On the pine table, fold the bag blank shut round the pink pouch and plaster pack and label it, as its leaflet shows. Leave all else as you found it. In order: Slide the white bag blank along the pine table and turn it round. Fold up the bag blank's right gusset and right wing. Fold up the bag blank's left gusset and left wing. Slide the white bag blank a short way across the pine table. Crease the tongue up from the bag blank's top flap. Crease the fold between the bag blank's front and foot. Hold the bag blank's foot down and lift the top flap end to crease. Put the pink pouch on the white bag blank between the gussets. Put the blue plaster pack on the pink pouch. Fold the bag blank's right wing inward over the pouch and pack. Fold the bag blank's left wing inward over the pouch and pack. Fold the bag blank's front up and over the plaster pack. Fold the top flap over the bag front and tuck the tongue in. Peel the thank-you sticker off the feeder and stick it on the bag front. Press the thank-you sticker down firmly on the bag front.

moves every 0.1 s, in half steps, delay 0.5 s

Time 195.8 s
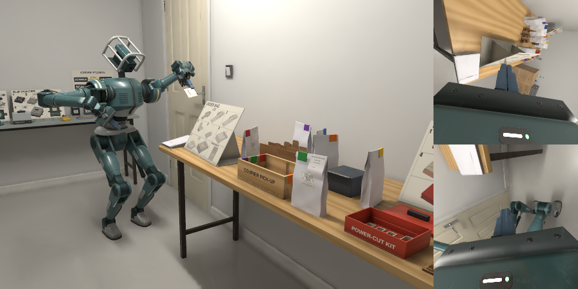C513 R365582699552571548448571452000e267541696 L462533751550563441525424440000e446498858

R606518514500510500500 L476582465500502500500
R606518514499510498500e591504490 L477580467
R604518515499508498500 L478574469
R604516515500508500500 L479572470500502500500
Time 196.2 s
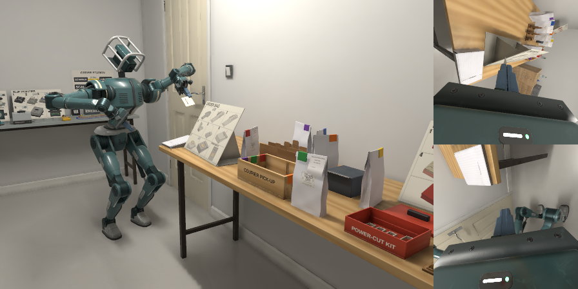C513 R385586701554571546446571454000e284544689 L458548745549564441524424439000e449501848

R604518515500510500500 L479570470
R598516513499510498500 L480564474e500532451
R587516513499508498500 L483556475e498528456
R567512509 L486546480e498528465
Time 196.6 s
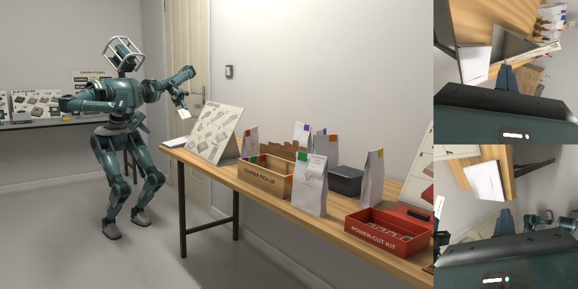C513 R411590705557571542443571458000e305546687 L452567737549564440524424439000e450507836

R545510504498504501500 L491532487e498520479
R521502503 L495516494
R507500501
hold
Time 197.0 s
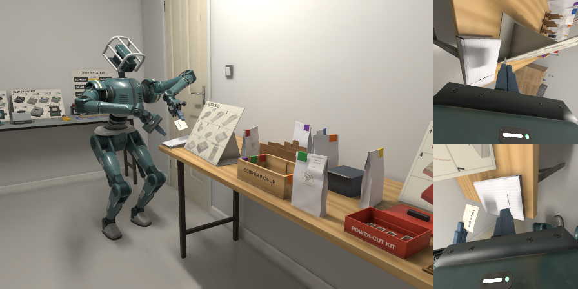C513 R430593708559571539441571462000e325548690 L448580732548564440524424439000e451515825

hold
hold
R511500508 L503518501
R523500515500498500500 L506538504500498500500
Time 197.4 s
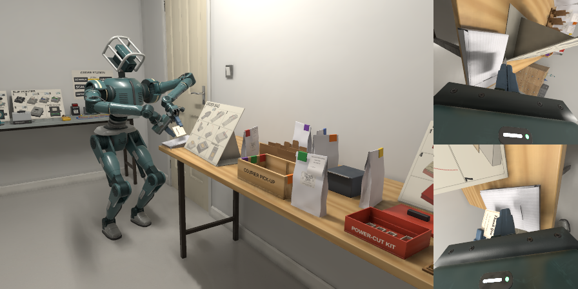C513 R438595709560571537440570462000e331549692 L446586729548564440524424439000e450518822

R527502518 L507544505
R527502518500498500500 L504538504499498498500
R527506518 L504532503
R527510518 L504530503500500500500
R527516518 L504530503
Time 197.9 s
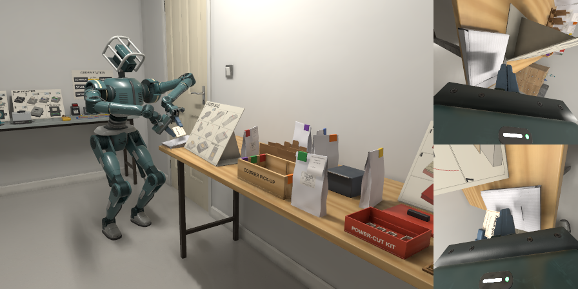C513 R441595711560571537440570462000e333549693 L446590729549564440524424439000e451520822

R524520517 L504524503
R518520513 L501514502
R513520509 L500504500
R509520504
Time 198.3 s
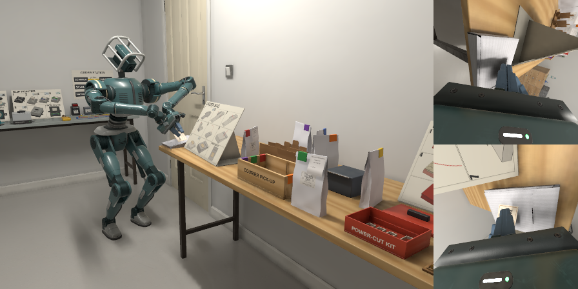C513 R447596715559571538440570461000e339550696 L447598730549563440524424439000e452526821

R506520504
hold
hold
L497498499501500502514e496488496
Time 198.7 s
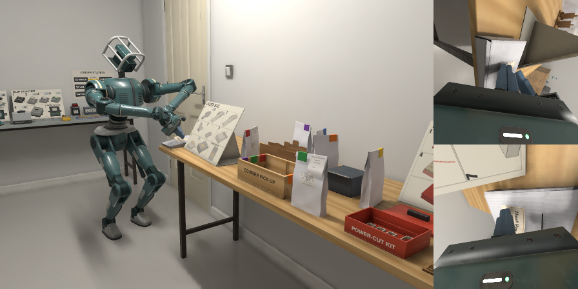C513 R451600717559571538440570461000e344552699 L448601730549563440524424439000e452528820

L496492500501500502522e496484497
L493488504e499488503
R501512502500500500500 L490488512500500500514
L488490521
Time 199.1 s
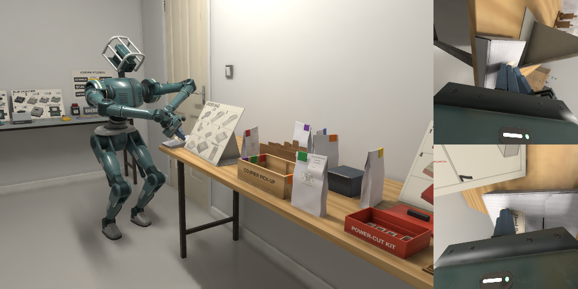C513 R452602718560571538441571462000e345553700 L448601730550563441524424440000e452528820

L482490527500500500495
L477496534
L477502538500500500489
L480514537
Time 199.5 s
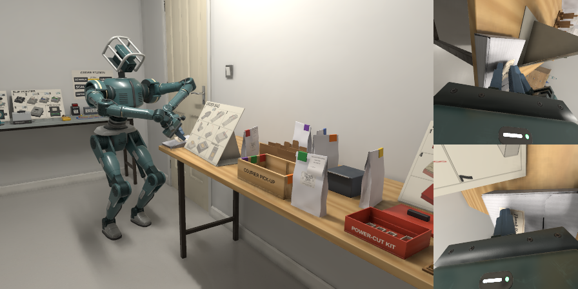C513 R452602718560571538441571462000e345554700 L447599731549564441524424439023e451526821

L483526529500500500490
L487536520
L495540512
L502536499
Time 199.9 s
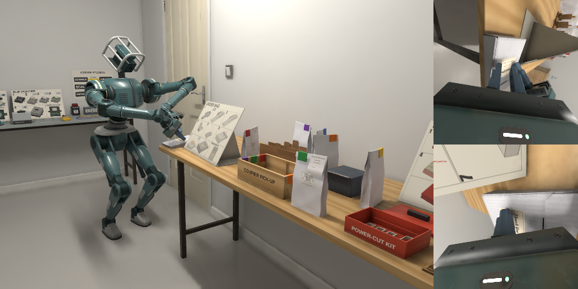C513 R452602718560570538441571462000e344554699 L442597739550563441524424439010e453525825

L508526489e498508487
L506512490e498500492
L503504496
hold
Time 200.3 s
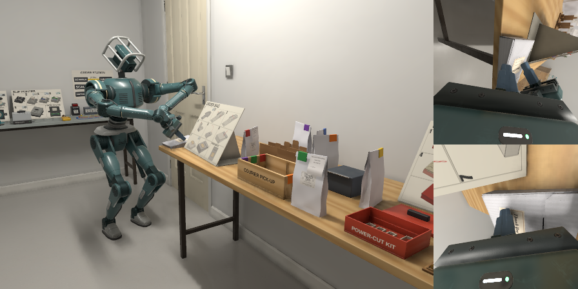C513 R452602718560570538441571462000e344554699 L439604744550563440524424439000e454530825

hold
hold
hold
L504500496
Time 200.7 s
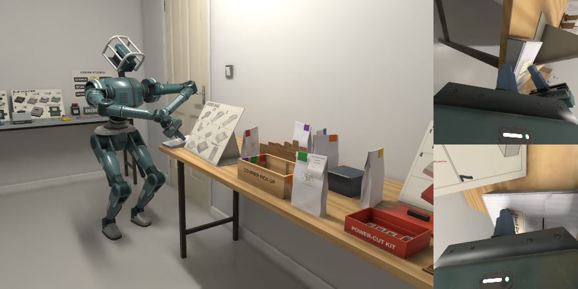C513 R452602718560570538441571462000e344554700 L440608742550563441524424439000e453532823

L506500490
L504502491
L504502494
L504502494
L504500494
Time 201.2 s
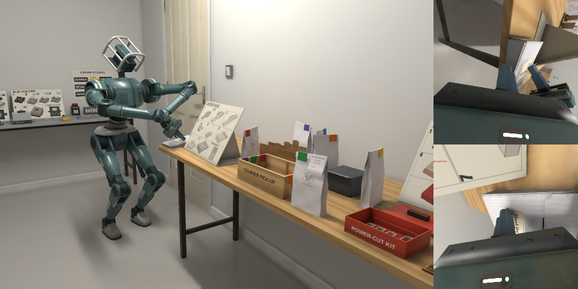C513 R452602718560570538441571462000e344554700 L440607742550563441524424439000e453532823

L503500496
L504500496
L504502494
L504502494
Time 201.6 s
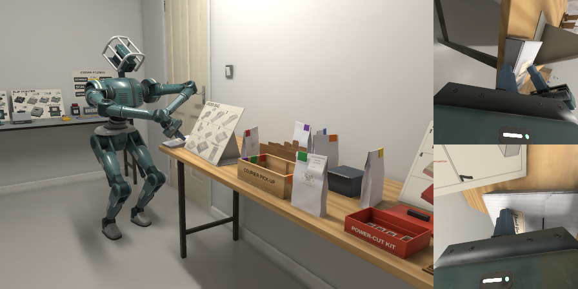C513 R452602718560570538441571462000e344554700 L441608741550563440524424439000e453532823

hold
hold
hold
L492496515
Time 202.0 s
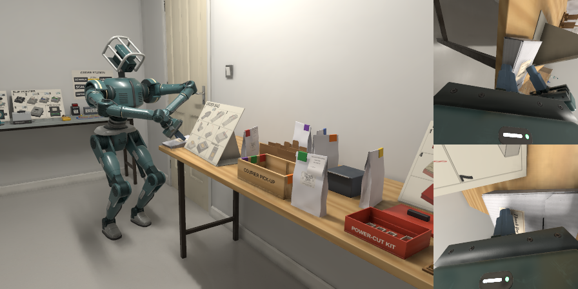C513 R452602718560570538441571462000e344554700 L441607739550563441524424439000e453532822

L483486529500500500513
L481468525
R500510500 L483454515500500500527
R497500499 L487444511e497456513
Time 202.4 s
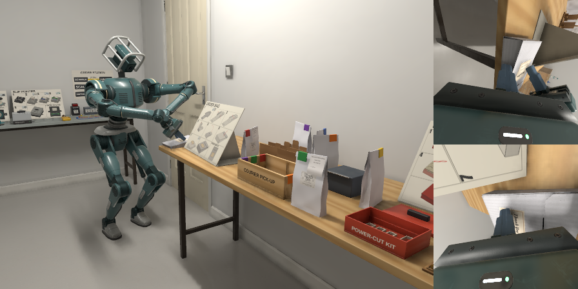C513 R452602718560570538441571462000e344554700 L441607739550563441524424439000e453532822

R496490500 L488442508501500502525
R486488516 L487438506
R478492531 L487438506500500500516
R486508525 L490448507
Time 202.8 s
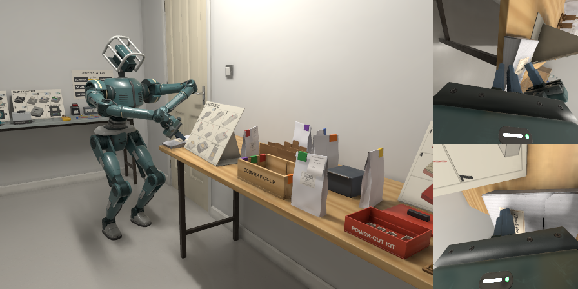C513 R452602718560570538441571462000e345554700 L438601744550563440524424440017e454528826

R497520508 L491462504
R501518502 L496480502
R500508500
R497500499
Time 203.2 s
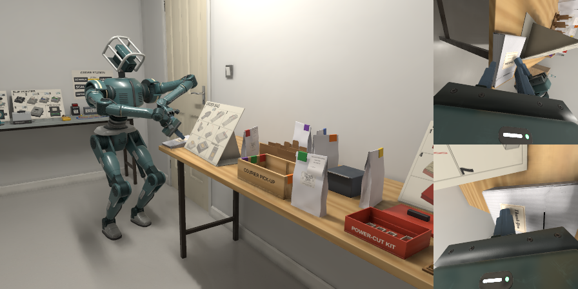C513 R449600722560571538441571462000e342552698 L435586746549563440524424439051e453519829

R496490502
R487488518
R478492531
R483508524
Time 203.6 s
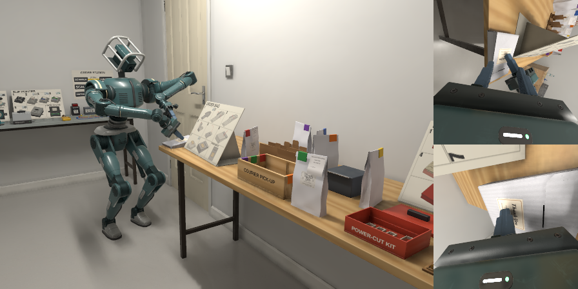C513 R449602723560570538441571462000e342553698 L434582747549563440524424439051e452516830

R496520511e503502501
R502518504
hold
hold
